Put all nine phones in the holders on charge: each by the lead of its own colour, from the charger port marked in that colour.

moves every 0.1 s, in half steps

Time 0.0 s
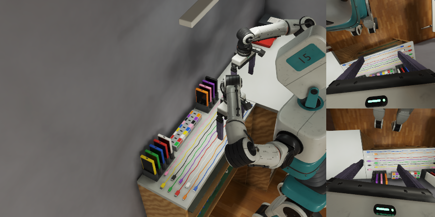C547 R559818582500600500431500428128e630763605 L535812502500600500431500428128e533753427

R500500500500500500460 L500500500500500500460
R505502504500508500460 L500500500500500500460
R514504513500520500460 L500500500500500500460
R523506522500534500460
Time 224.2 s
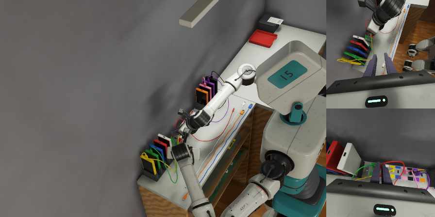C547 R470869548446577535555500584007e562797571 L486833487504583556599502489028e510806385

R496522503e500508500
R505514498e501506503
R504506497e503502504
R498500499
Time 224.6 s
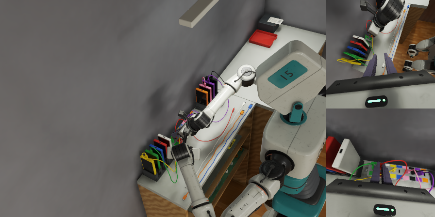C547 R470872548446577535555500584007e561799571 L486833487504583556599502489028e510805385

R497498501
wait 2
R499502502
R499506502
R502510501
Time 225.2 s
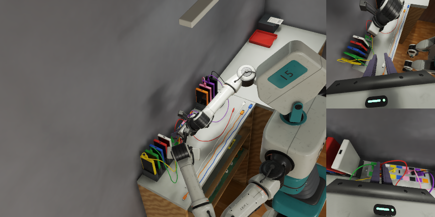C547 R470872548446577535555500584007e561799571 L486833487504583556599502489028e510805385

R503510499
R503512499
R503516499
R503518499
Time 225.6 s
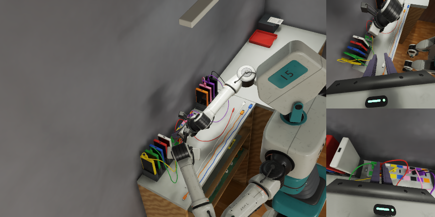C547 R470873548446576536555500584007e561800570 L486833487504583556599502489028e510805385

R503520499
R504524500
R505526498
R505528498
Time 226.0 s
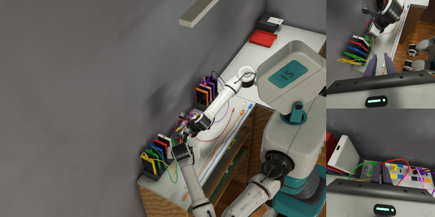C547 R470875548445575536555500584007e561801570 L486833487504583556599502489028e510805385

R505528498
R505532498
R508536497
R508542497
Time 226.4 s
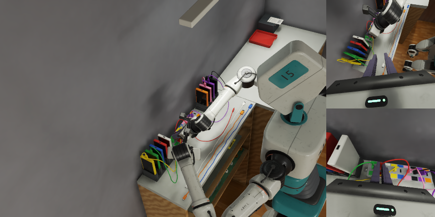C547 R470875548444575536555500584007e561801570 L487833487504583556599502489028e510805385

R497504501499500497500
R499504502
R500502500497500496500
hold
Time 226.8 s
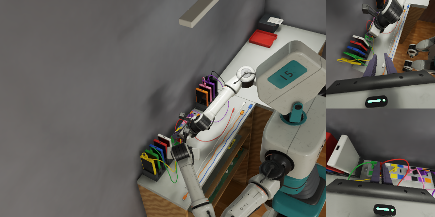C547 R470875548445576536555500584007e561801571 L486833487504583556599502489028e510806385

R500502500
hold
R502502501501500498510
R502502501499500497509
hold
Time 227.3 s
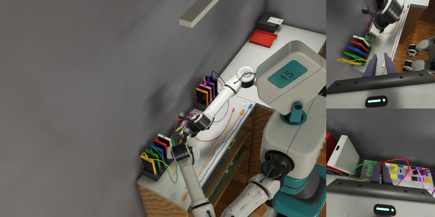C547 R470875548446576535555500584007e561801571 L486833487504583556599502489028e510805385

hold
R500500500
hold
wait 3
R516476490 L506500511502490501492
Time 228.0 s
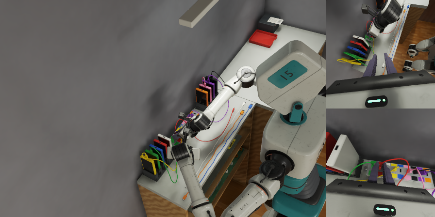C547 R470875548446577535555500584016e561801571 L486833487504583556600502490028e510805385

R535450477 L511498525502478501500
R551426466 L517494539504466502500
R562416462 L521494550504456500500
R567410461 L525494556504450500500
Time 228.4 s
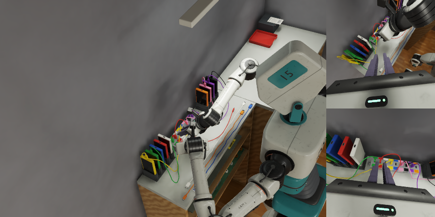C547 R482858540446576535555500584016e564792573 L490832496487581557598503518020e508805387

R571412467502496496504 L524494557506448501500
R584424490502484490500 L524494557506448501500
R597440514503472484500e562448566 L526494558506446501500
R602456536503462479500 L525494560506446501500
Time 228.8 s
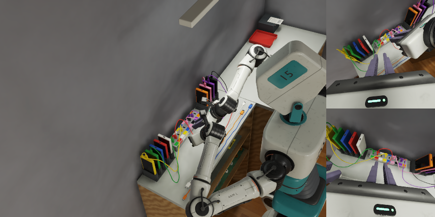C547 R501843539447580528541495591020e573780582 L496831509465579551584502554020e497802404

R604470551505456476500 L524494557506448501500e456458636
R599484566506452474500 L522494552506450501500e471456639
R592494578506452474500 L520494547506456501500
R583504587506452474500 L516496536504468500500
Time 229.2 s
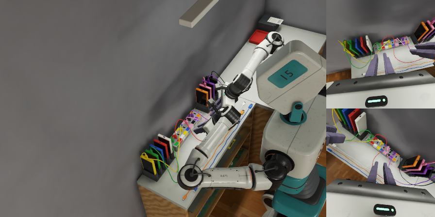C547 R519840552453587516510487599020e595778602 L500830519450577540563500578020e490794433

R576512593506454474500 L511498523502478501500e503472561
R574516596505454476500 Le505478527
R573516598505454476500 L501500503500496500500
R571516599506454474500 L500500500
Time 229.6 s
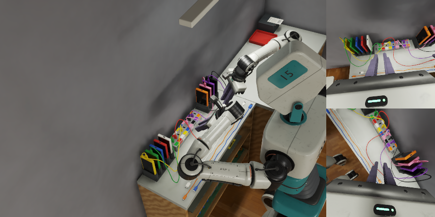C547 R536842572465594505473485595020e619787613 L502830522446576535554500584020e490790441

R571518599506454474500
R571526595507452475500e562522509
R565540588507450475500e546520506
R551566575507450475500e518524504
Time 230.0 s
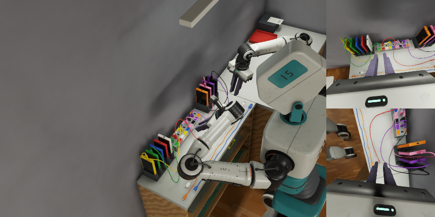C547 R552850594485599499436491576020e634793616 L502829522446576535554500584020e490790441

R538590560507452475500e500528504
R528602544506460478500e489530504
R520600529505468485500e488528503
R510582516504480491500
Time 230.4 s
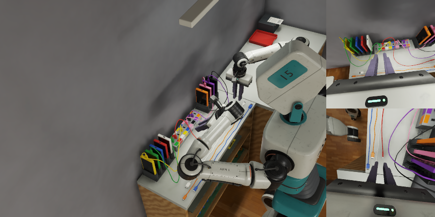C547 R558871603500600499416500555020e633799617 L502830522446576535554500584020e490790441

R504556506
R500528500
hold
hold
R500500500
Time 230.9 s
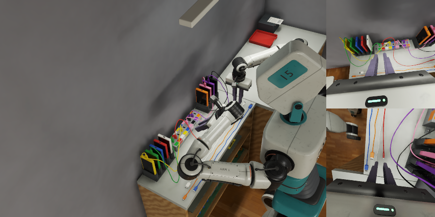C547 R558877603500600500416500554020e632802617 L502830522446576535554500584020e490790441

hold
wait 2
R489516495500492500500
R480534491498482499500
R478540490498482499500
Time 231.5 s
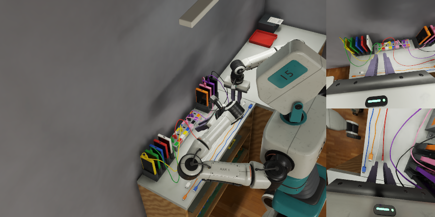C547 R556881602501600499412501547020e629803617 L502830522446576535554500584020e490790441

R483536494500486500500
R491532496
R498528499
R500518500
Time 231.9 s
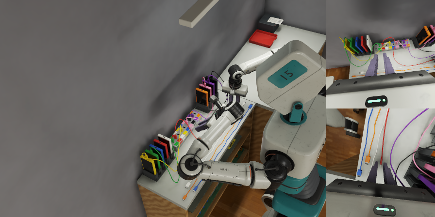C547 R554888601501600500410501543020e626806617 L502830522446576535554500584020e490790441

hold
R500500500
R500498500500498500480
hold
R500500500
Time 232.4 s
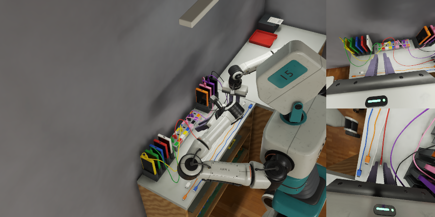C547 R554888601501600500409501542010e626806617 L502830522446576535554500584020e490790441

hold
hold
hold
R500472500499500502500
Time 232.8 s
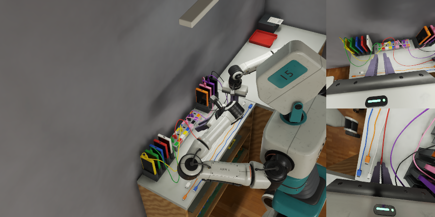C547 R554888601500600500409501542006e626806617 L502830522446576535554500584020e490790441

R501440498496502503500
R498410495488502508500
R497394488477502511500e538470500 L502500501500502500505
R492392479466502517500 L506500507500512500500
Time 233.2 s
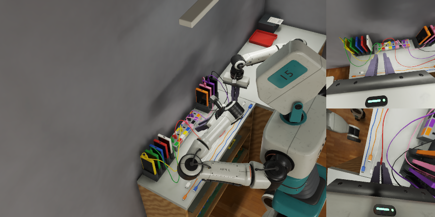C547 R554871600495599491410499543006e632801617 L502830522446576536555500584020e490790441

R485402466459502523500 L511498514500524500500
R477432454454504523500 L518496524500536500500
R473458445453504525500 L524496529500546500500
R468474441451504526500 L527494532500552500500
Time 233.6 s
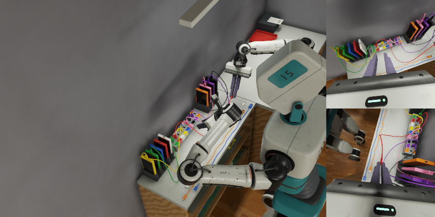C547 R549855591477589460411498546006e639802617 L505829526456576548574500567025e490793436

R466478440452504526500 L529494533501554498500
R467480438452504526500 L528494535501554498500
R467480438452504526500 L529496533500554500500
R467478438450504527500 L530494534500556500500
